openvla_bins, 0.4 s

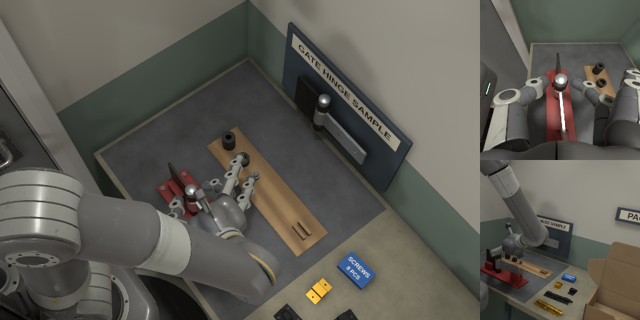R -95 73 1182, -40 -41 82, 86 -46 19, 41, tips 0 -33 176, 30 117 164, 0 31 178, -30 122 159. Camera 1227, -1 -44 -90

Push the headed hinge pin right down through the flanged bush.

141 136 90 128 128 128 100 128 128 128 128 132 123 128 128 128 128 129 128
